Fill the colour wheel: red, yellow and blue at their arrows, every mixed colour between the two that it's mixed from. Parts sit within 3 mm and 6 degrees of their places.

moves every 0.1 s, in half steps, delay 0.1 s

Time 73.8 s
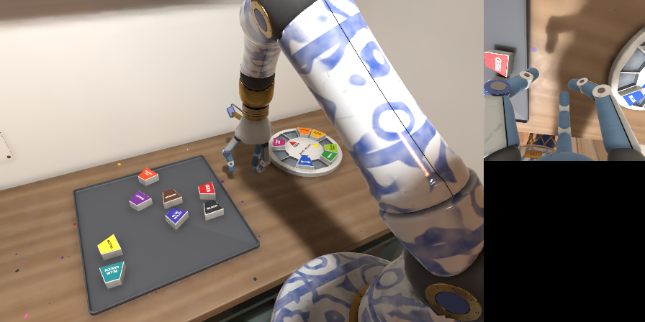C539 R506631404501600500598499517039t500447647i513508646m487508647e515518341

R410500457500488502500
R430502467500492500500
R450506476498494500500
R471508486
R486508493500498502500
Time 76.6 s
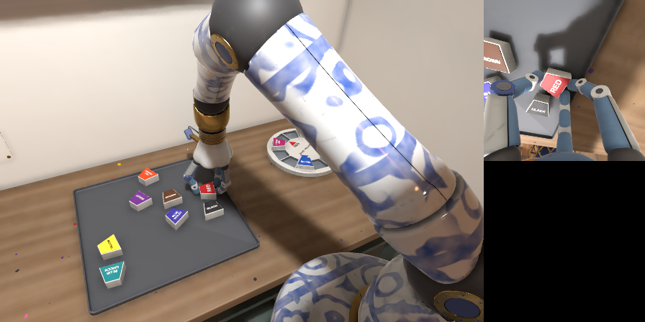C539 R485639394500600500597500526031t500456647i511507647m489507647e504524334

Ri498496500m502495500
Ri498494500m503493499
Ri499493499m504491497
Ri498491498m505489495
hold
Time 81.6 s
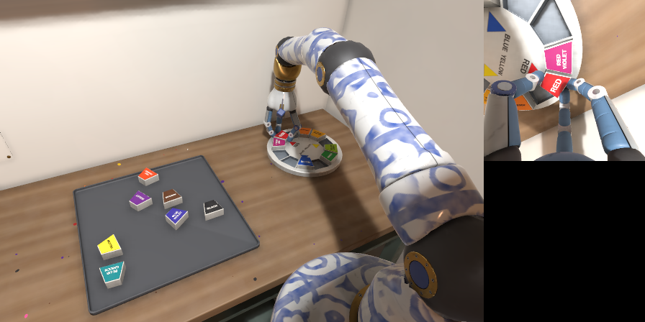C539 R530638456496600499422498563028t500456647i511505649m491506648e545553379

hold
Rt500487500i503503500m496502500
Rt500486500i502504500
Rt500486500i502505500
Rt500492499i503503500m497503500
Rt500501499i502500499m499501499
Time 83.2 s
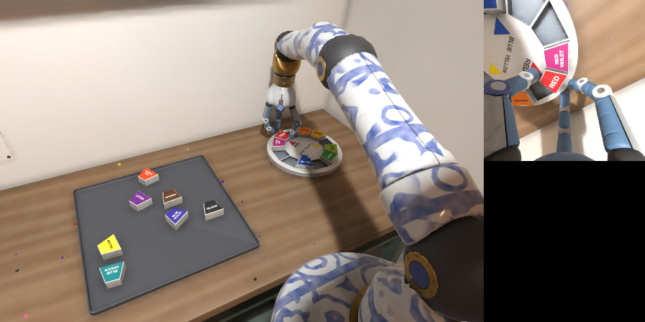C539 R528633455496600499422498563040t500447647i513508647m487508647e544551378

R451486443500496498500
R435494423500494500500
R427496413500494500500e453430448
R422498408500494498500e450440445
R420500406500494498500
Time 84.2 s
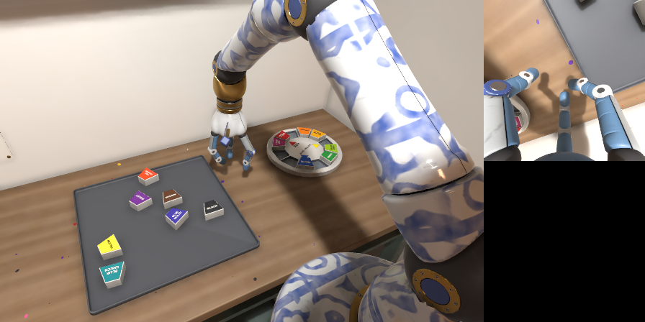C539 R489631408499600500416499554040t500447647i513508647m487508647e523520351

R420500406500494500500
R420498408500494500500
R422500410
R428500417500496500500
R438500429500494500500
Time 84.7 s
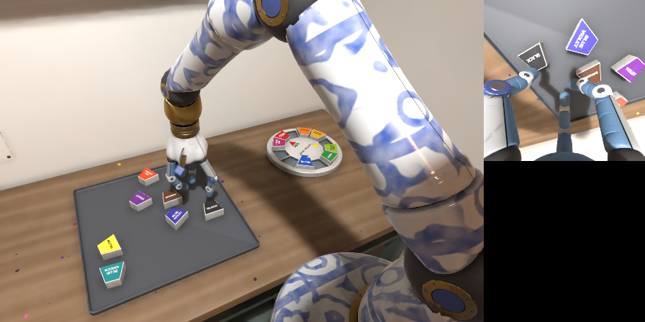C539 R470631385500600500414500551040t500447647i513508647m487508647e515517340

R454502446
R468506462
R479508478500498500500
R489508488
R497506495
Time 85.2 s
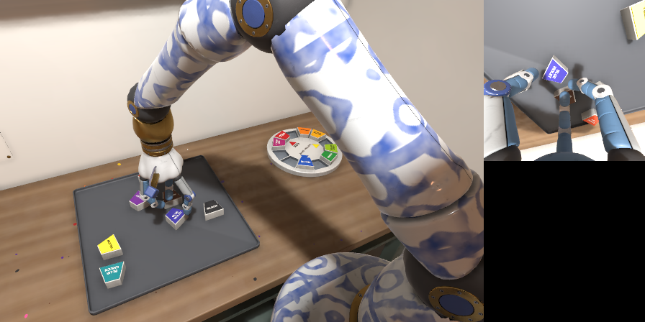C539 R460632374500600501412500548040t500447647i513508647m487508647e509518334

R500506498
hold
hold
hold
R500508500
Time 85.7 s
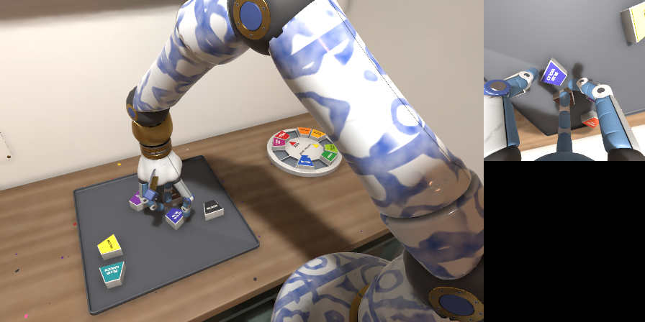C539 R460633374500600500412500548040t500447647i513508647m487508647e509518334

R498516498
R498522498
R498522498
R500518500
R500514500
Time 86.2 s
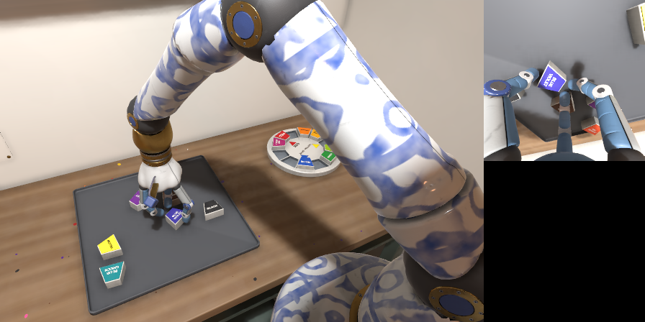C539 R459638373500600500412500548040t500447647i513508647m487508647e507521335

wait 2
Rm499499500
Rm499500500
Rt500512500i496498500m503498500
hold
Rt500511500m504498500
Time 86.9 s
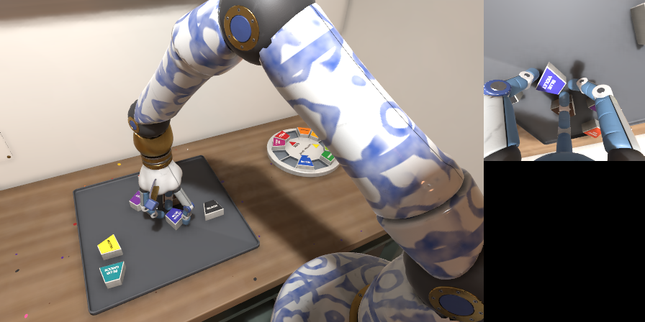C539 R459639373500600500412500548037t500450647i513508647m487507647e507521335

Rt500511499i497497500m504498500
Rt500512498i497496500m503497500
Ri498495500m502496500
Ri498493499m502494499
Ri496490497m503491498
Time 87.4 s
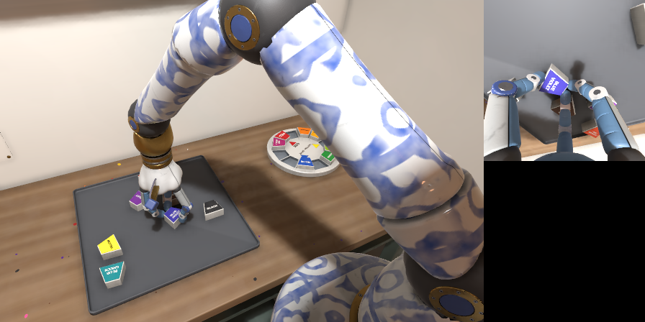C539 R459639373500600500412500548029t500458647i510508649m490508649e507521335

Ri495489496m504490497
hold
hold
R502488500
R502472500
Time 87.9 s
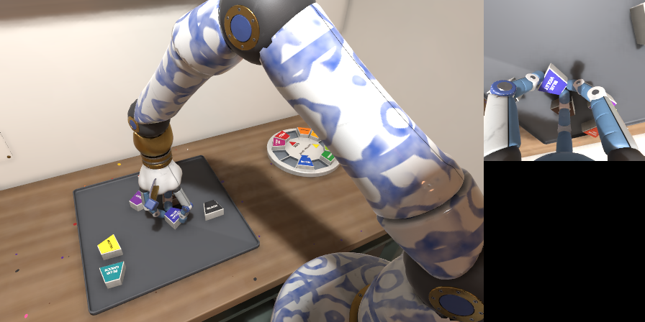C539 R459639373500600500412500548028t500457647i510506649m490506649e507521335

R502460502500502500500
R505460503498504500500
R514468509498508500500
R528478519500516500500
R545488532500528500500
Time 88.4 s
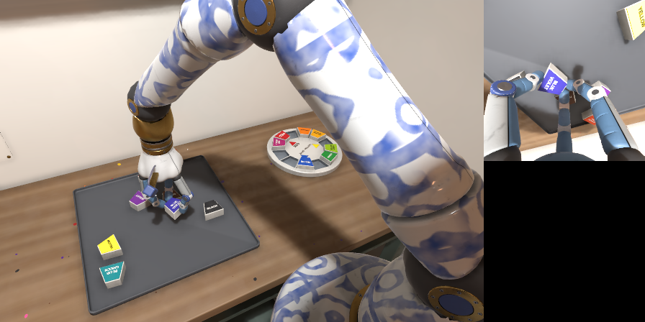C539 R461630375499600500415500552028t500457647i510506649m490506649e512516334

R564494544500540498500
R581496557500550498500e521490512
R593498565500558500500e524492518
R600500567500560500500e527494523
R602500569500560500500
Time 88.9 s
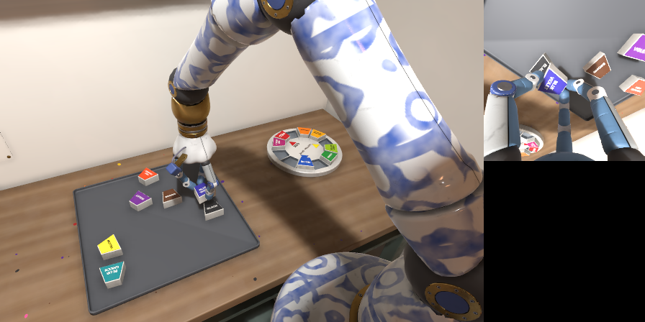C539 R479629387500600500440500580028t500457647i510506649m490506649e517514337

R600500567502562500500
R598498568502562500500
R598498568500560500500
R600500569500560500500
R600500567500560498500
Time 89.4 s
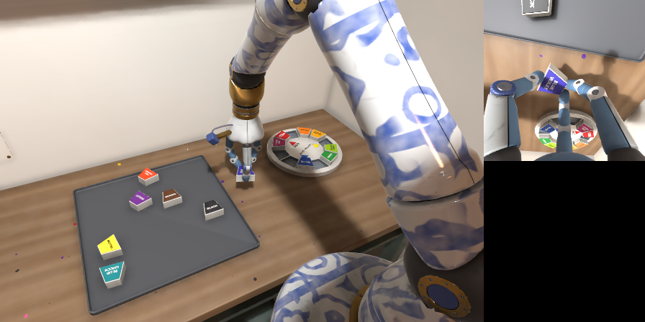C539 R506629406499600500494500600028t500457647i510506649m490506649e524514345

R598498568502560500500
R591498563502556500500
R581500555502550500500
R564502544502540500500
R550502535500530500500
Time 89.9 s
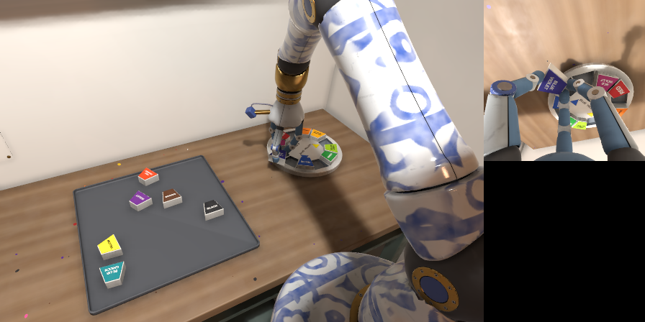C539 R531629424500600500545500589028t500457647i510506649m490506649e531520356

R535504523500520500500
R521508514502512500500
R510508508502506500500
R505508503
R502508500500502500500
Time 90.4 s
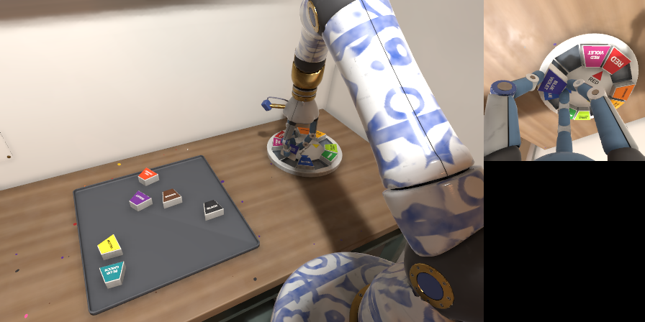C539 R539630430500600501561500579028t500457647i510506649m490506649e534524360

R500506500
hold
hold
hold
R502508500499498496500
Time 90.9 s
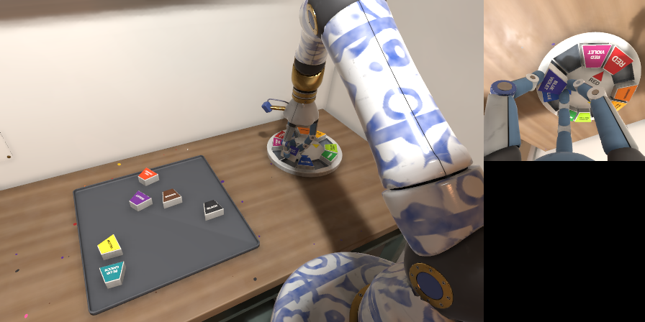C539 R540632430500600501561500579028t500457647i510506649m490506649e534524361

R502516500501498494500
R500518500
R500514500
R500512500
R500512500
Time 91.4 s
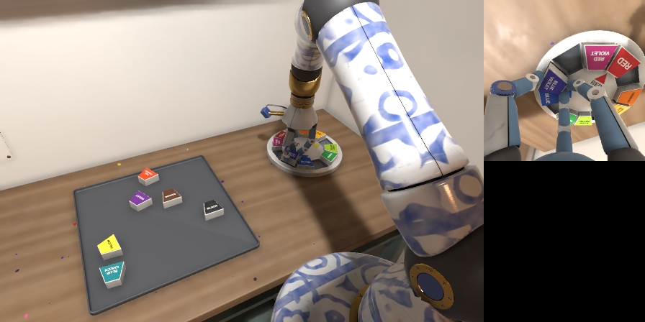C539 R540636430502600501561498579028t500457647i510506649m490506649e532526362

R500512500
R500510500
R500506500
hold
hold
Rt500487500i503502500m497503500
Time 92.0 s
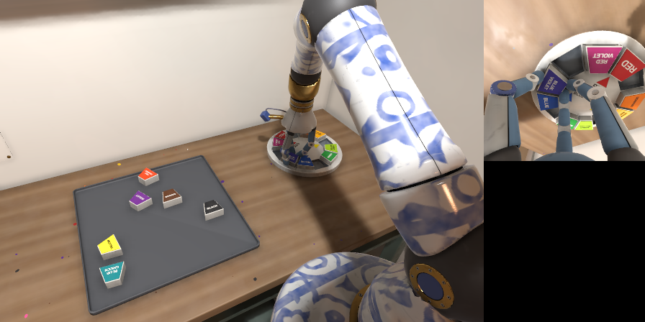C539 R540638430502600501561498579028t500456647i510506649m490506649e532528363

Rt500486500i504502500
Rt500486500
Rt500492499i504503501m497503500
Rt500500499m496502500
Rt500503500i501501502
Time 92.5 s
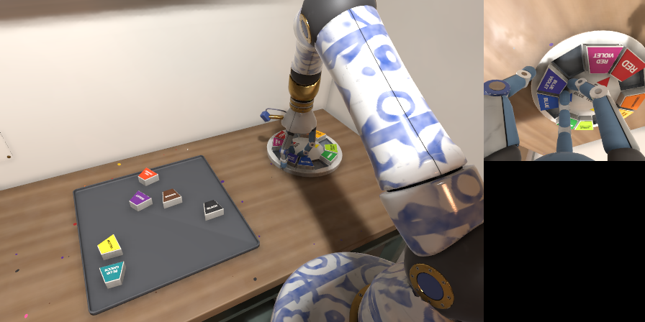C539 R540638430502600501561498579044t500441647i512507648m487509648e532528363

Rt500504500i498499500m500499498
Ri496498500
hold
Ri497498500
hold
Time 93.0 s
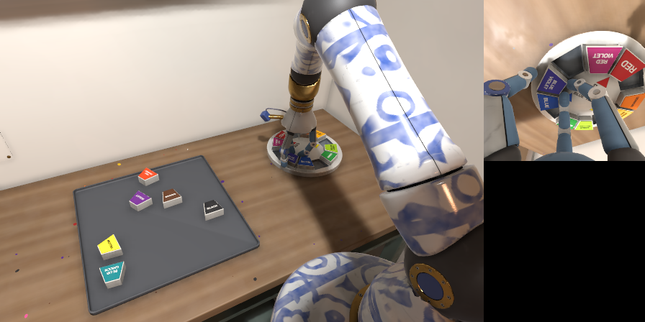C539 R540638430502600501561498579039t500445647i510506649m486508646e532528363

Ri500499500
Ri503500500
Ri505501500
R500492500
R500480502i506501501
R494470499i502501500
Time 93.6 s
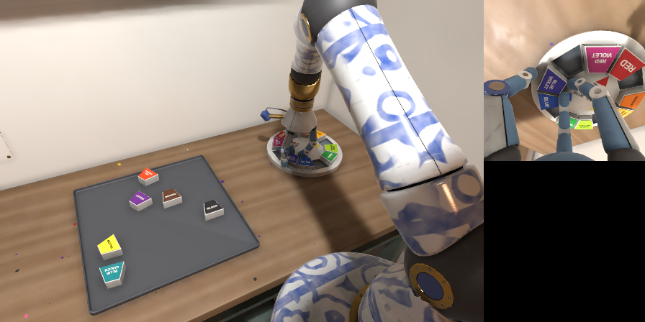C539 R540637430502600501561498579041t500445647i513507649m486508646e532527363

R484468493t500501500i499501499
R461476481t500502500
R439484474500498500500i499500499e468488472
R415490464i500500499e456490466
R399496457498498500500t500501500e454492463
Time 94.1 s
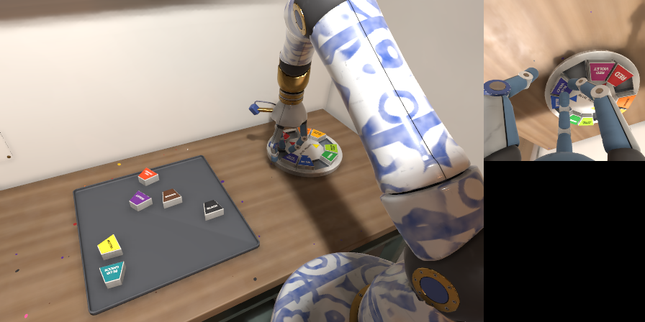C539 R530631426502600501560498580040t500447647i513507648m486508646e529523357

R390498453498498502500e454494463
R390500451
R390500451500498500500
R388500452500496500500
R388500452
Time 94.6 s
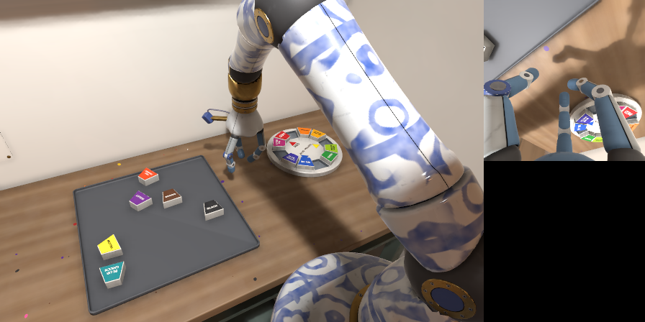C539 R500631412502600501558498581040t500447647i513507647m486508646e516522347

R390500453498498502500
R390500453498498502500
R390500453500498502500
R388500454500498502500
R390500451
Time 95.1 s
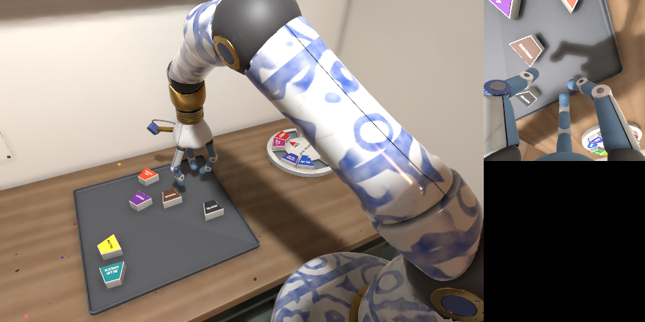C539 R467631398501600500557499582040t500447647i513507647m486508646e502527336

R397500456500498502500
R408500460500496502500
R428502468
R449504478
R469506488
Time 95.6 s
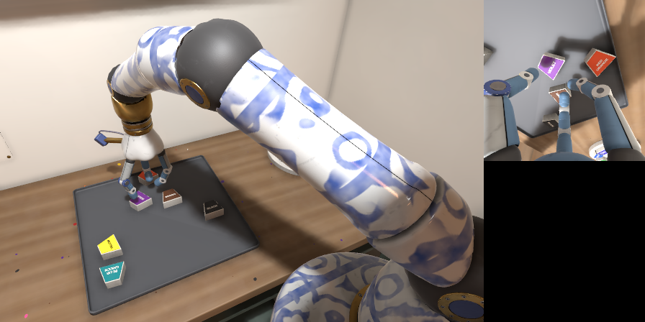C539 R446631388501600500555499583040t500447647i513507647m486508646e495534332

R484508493
R493508497
R498506500
R500504500
hold
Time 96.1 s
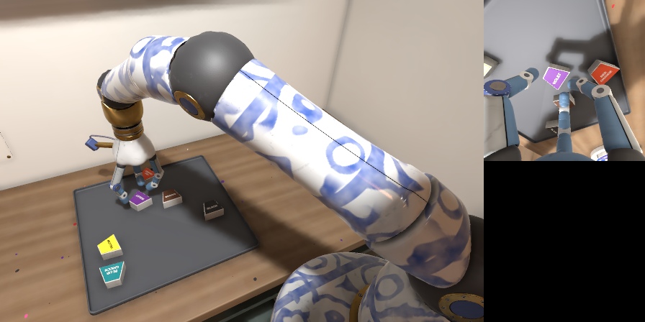C539 R443633387500600500555500583040t500447647i513507647m486508646e493537332

hold
R502508502
R505520503
R502524502
R500524500
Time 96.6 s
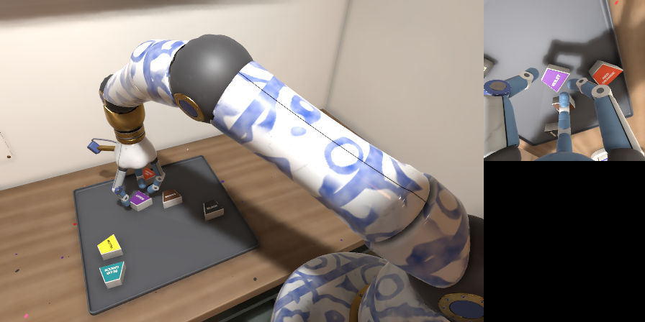C539 R443636387500600500555500583040t500447647i513507647m486508646e493538332

R500518500
R502512502
R502506502
R500502500
hold
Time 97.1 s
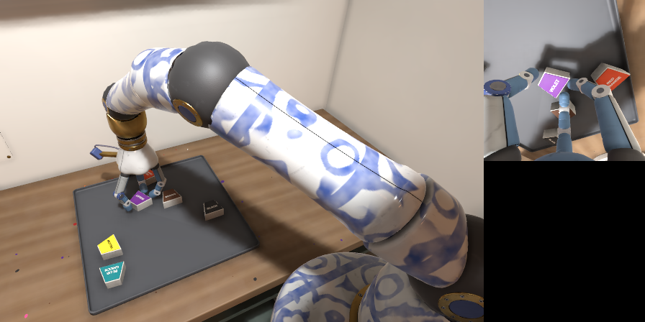C539 R443640387500600500555500583040t500447647i513507647m486508646e492540333

hold
Rt500511500i496498500m504498500
Rt500512500
Rt500511500
Rt500511499i496497499m504498500
Rt500512499i497496500m503497500
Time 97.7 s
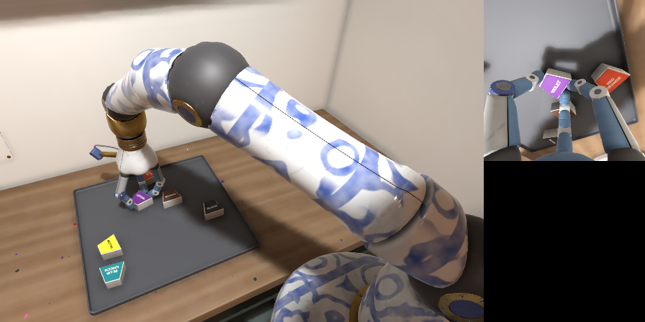C539 R443640387500600500555500583030t500457647i510507648m489508647e492540333

Ri497495500m502496500
Ri497492499m501494500
Ri495489496m501492499
Rm502491498
hold
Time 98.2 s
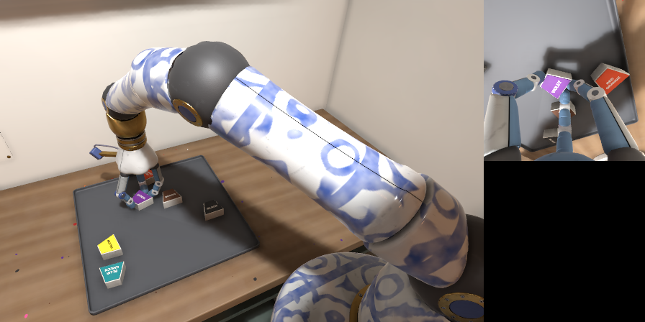C539 R443639387500600500555500583028t500457648i509506649m490506649e492540333

hold
R500488500
R500472500e502488491
R502460500e504482489
R506458501500496500500
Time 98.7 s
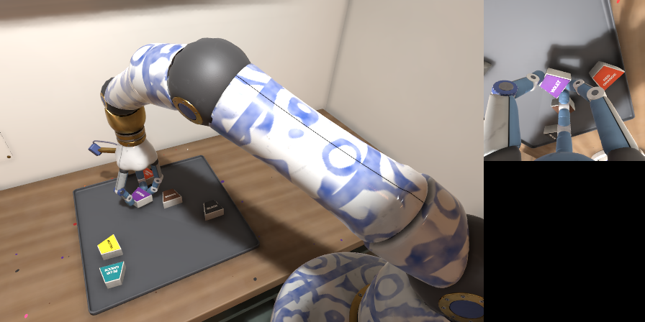C539 R443635387500600500555500583028t500457648i509506649m489506649e493538332

R516466507500486500500
R528478515498474500500
R548488525498458500500
R566494535500444500500
R585498544500428498500
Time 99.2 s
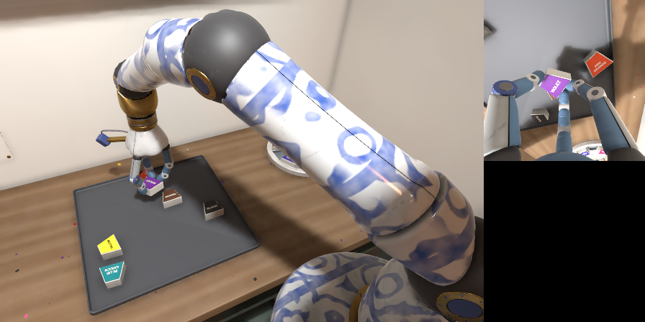C539 R453629393500600500527500596028t500457648i509506649m489506649e499530335

R598500551500416498500
R603500554500410500500
R605498554500408500500
R605500554500408498500
R603500554498408498500
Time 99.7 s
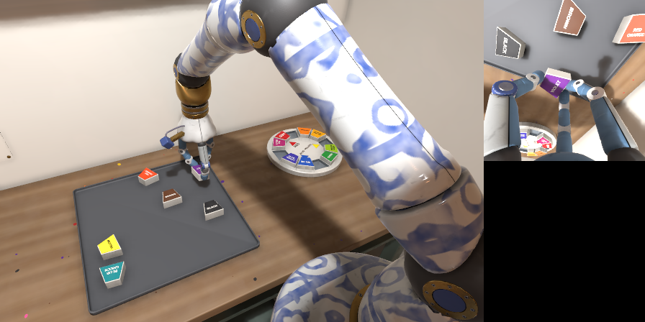C539 R478629406499600501455499589028t500457648i509506649m489506649e512523345

R603500552498408498500
R603500552500410498500
R603498552500410498500
R603498552500410500500
R596500550500416500500
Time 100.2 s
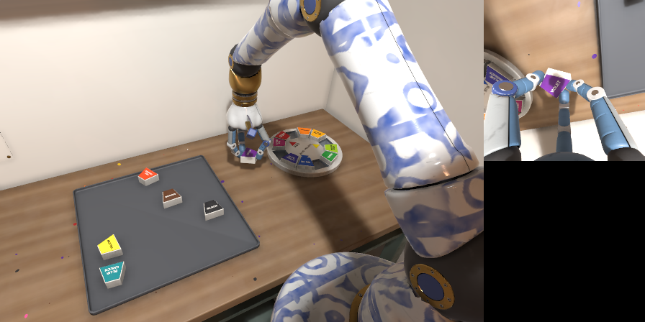C539 R508629422500600500401500517028t500457648i509506649m489506649e535521359

R585500544500426498500
R566502535500440498500
R552504526500454500500
R534504517500468500500e518508510
R520504510500480500500e507506507
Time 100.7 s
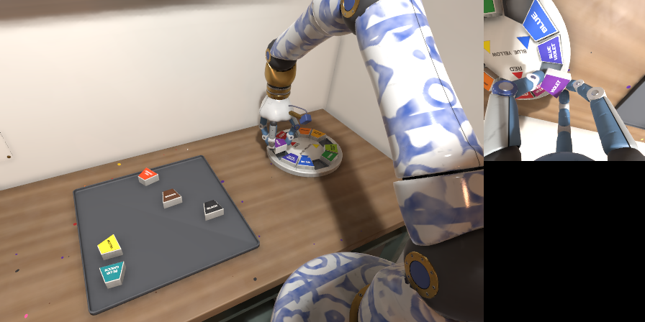C539 R525630431500600500406500466028t500457648i509506649m489506649e546524365

R511506506500490500500
R507508503500496500500
R502508500
hold
R500502500
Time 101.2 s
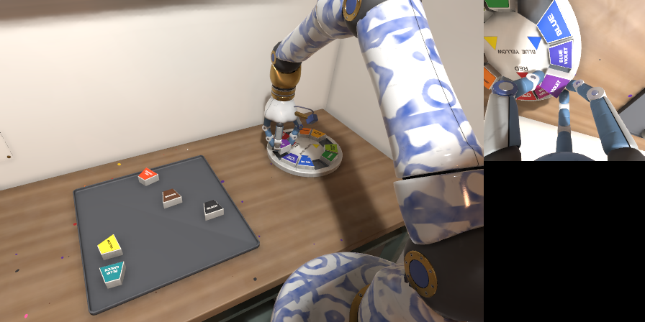C539 R527632432500600500408500462028t500457648i509506649m489506649e547525366

hold
hold
hold
R500498498500496502500
R499500496501494504500
R502506498501498504500
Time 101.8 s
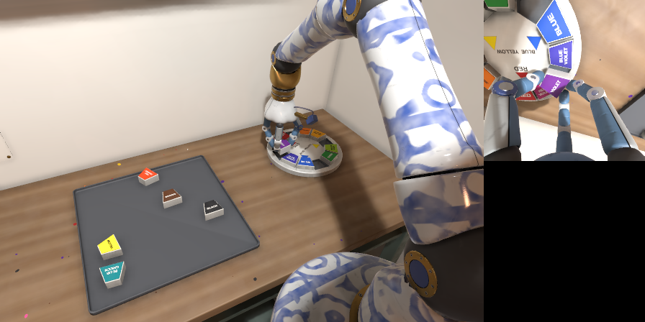C539 R527632432499600500408499461028t500457648i509506649m489506649e547525366

R502514500
R500516500
R500516500
R500512500
R500510500
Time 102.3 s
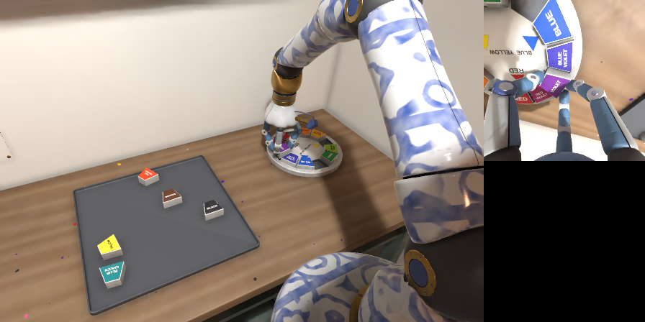C539 R527635431498600500408498460028t500457648i509506649m489506649e548526367

R500510500
R500512500
hold
hold
Rt500489499i502501500m497503500
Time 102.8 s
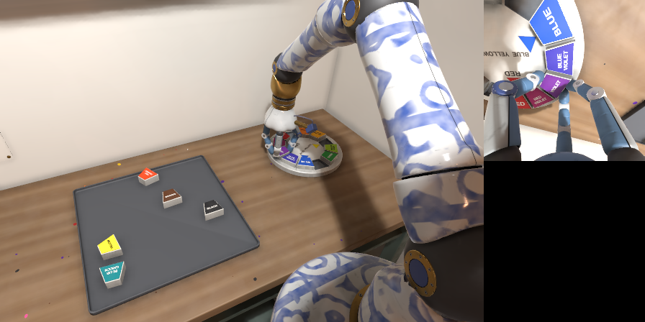C539 R527638431498600500408498460028t500457648i509506649m489506649e548527368

Rt500486500i504502500
Rt500486500m497504500
Rt500489500i504503501m497503500
Rt500498499i501501500m498501499
Rt500502500i499500501m499499499
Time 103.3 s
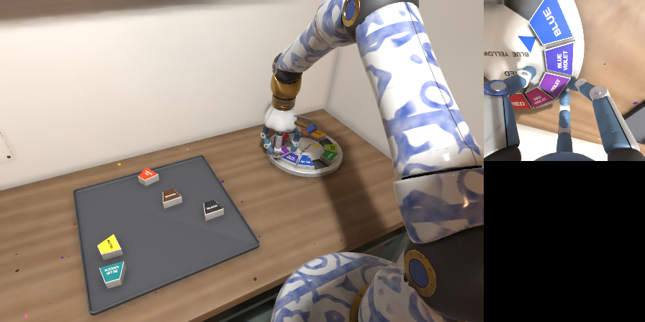C539 R527638431498600500408498460043t500441648i512507648m486509648e548527368

Ri496498500m501499498
Rt500502500m501499499
Ri496498500
Ri498499500
Ri500499500
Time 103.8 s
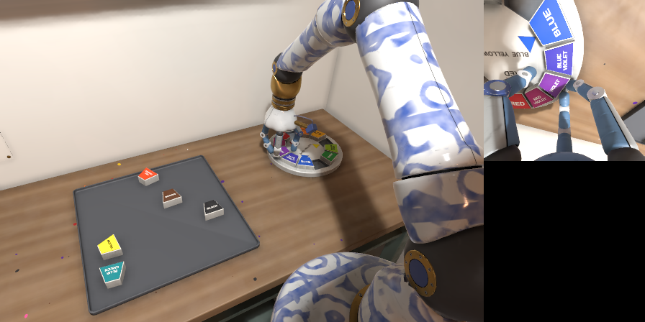C539 R526638431498600500408498460039t500443647i508506649m486508647e548527368

Ri502501500
Ri504502500
R500498500
R500490498i504502500
R497478496t500501500
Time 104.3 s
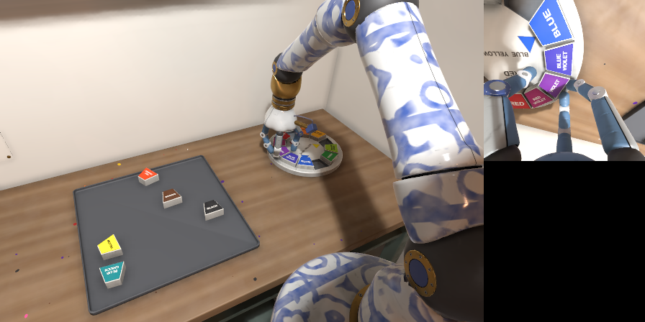C539 R527638431498600500408498460041t500443647i510507649m486508647e548527368

R490472492t500502500i501500499
R480472484500498500500t500503499i501500499
R463480469500496500500t500503499i501500499
R445488452500496500500i501500499
R428494437500496500500
